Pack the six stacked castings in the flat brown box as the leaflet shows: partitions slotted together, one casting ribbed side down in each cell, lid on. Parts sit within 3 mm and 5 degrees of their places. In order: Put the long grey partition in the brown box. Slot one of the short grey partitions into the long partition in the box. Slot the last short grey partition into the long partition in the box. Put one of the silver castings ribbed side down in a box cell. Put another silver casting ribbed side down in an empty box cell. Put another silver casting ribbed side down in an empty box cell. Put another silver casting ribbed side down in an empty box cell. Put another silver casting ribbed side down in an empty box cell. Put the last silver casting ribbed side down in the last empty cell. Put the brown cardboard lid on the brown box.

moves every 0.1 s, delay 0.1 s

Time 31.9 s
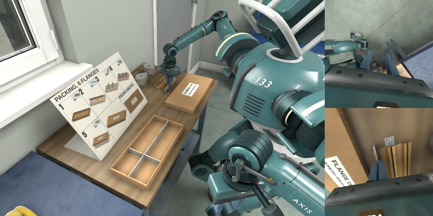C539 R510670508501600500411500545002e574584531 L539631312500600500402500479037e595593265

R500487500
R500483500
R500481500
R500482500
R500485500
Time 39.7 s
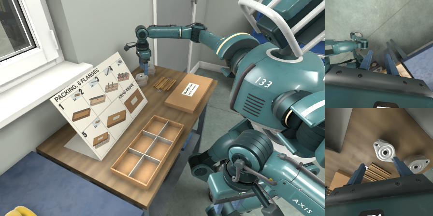C539 R471651520500600499461501592080e546599526 L539631312500600500402500479037e595593265

R495516508501497500500
R498509502
hold
hold
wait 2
R496510497500500500496
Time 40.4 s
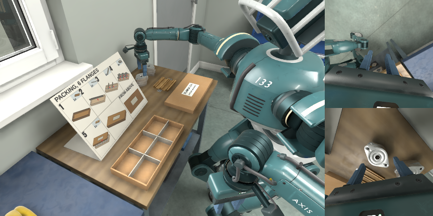C539 R470655522500600500458500591080e545600526 L539631312500600500402500479037e595593265

R493519495e494502497
R495521496
R498516499
R500510500
hold
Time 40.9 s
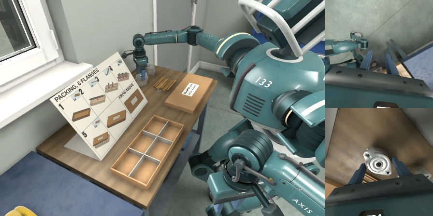C539 R468664521501600500458500591076e542602525 L539631312500600500402500479037e595593265

hold
R500500500500500501460
R500500500500500501460
R500500500500500500460
R500500500500500499460
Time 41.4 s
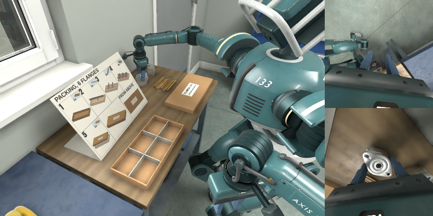C539 R468664521500600500458500591063e543601525 L539631312500600500402500479037e595593265

R500499500500500500490
R500493500500500500490
R500485500500500500490
R500479500
R501478500
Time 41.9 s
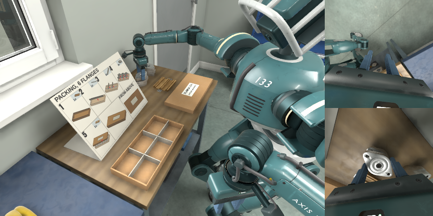C539 R468660521500600500458500591063e543600525 L539631312500600500402500479037e595593265

R501486500
R500495500
hold
hold
R513499493500501500500
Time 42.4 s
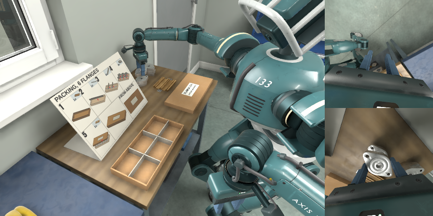C539 R468655521500600500459500591063e543600525 L539631312500600500402500479037e595593265

R528498486
R538497479500502500500
R542497471
R539498463499503499500
R533498457499503499500
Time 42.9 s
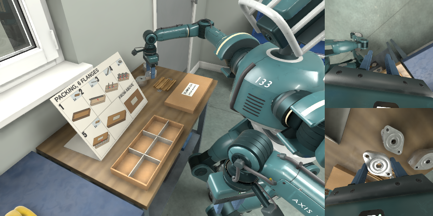C539 R487654507500600500462500593063e559592530 L539631312500600500402500479037e595593265

R524499453500502499500
R518499450500503499500
R512500447499503500500
R507500447499502500500
R502500447500502499500
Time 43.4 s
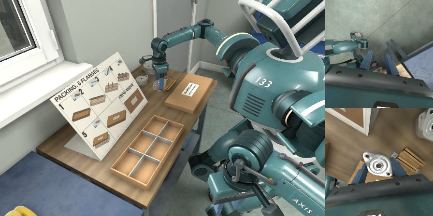C539 R496653480500600500467500594063e553596529 L539631312500600500402500479037e595593265

R498500445500503499500
R496501445499503500500e456520477
R494501446499502500500e456517473
R491500447500502500500e455517467
R489501447500503500500
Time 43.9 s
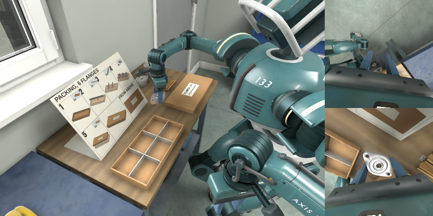C539 R493654450500600500471500596063e528607515 L539631312500600500402500479037e594593265

R488501447
R488501448499502500500
R486501448499503500500
R485501449500503500500
R483501449500502501500
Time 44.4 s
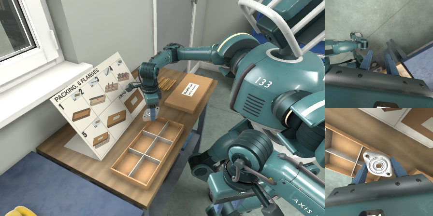C539 R485655420501600501476500597063e509614490 L539631312500600500402500479037e594593265

R483501449499502501500
R482502449499502500500e484499452
R481501449499502500500e486494450
R480501450500503501500
R480501450500503501500
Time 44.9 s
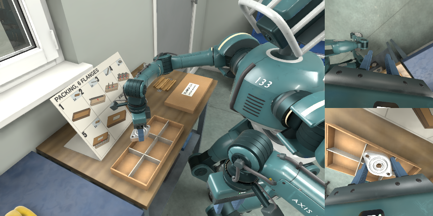C539 R474656389500600501482499598063e500613462 L539631312500600500402500479037e594593265

R480502451499502500500
R481504453499502500500
R487512469
R493518486
R496513497499500501500
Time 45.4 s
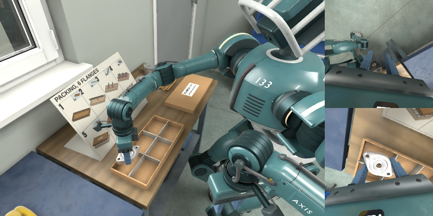C539 R467661372501600501484500599063e501612439 L539631312500600500402500479037e594593265

R499504499
R500500500
hold
hold
hold
R500507500
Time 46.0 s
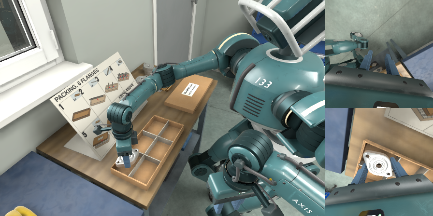C539 R467662372500600500484500599063e501612439 L539631312500600500402500479037e594593265

R500514500
R500517500
R500517500
R500514500
R500510500
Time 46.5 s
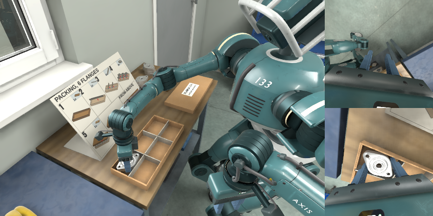C539 R467671372500600500484500599063e502616439 L539631312500600500402500479037e594593265

R500504500
hold
hold
R500501500500501500514
R500501500500501500504
hold
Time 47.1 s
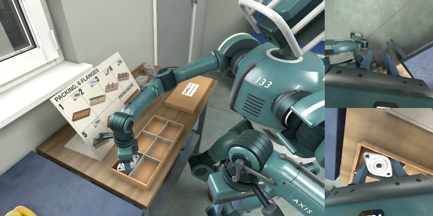C539 R467672372500600500484500599069e502617438 L539631312500600500402500479037e594593265

hold
R500495500
R500487501
R500485501500510500500e497491502
R500492500500527499500
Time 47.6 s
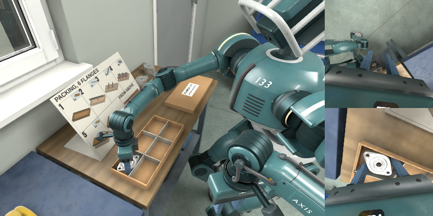C539 R467668372500600500487500599067e502615439 L539631312500600500402500479037e594593265

R500499500500539499509
R500501500500544499500
R500500499501545500500
R500500499501544500500
R500501500500533500500e500502500
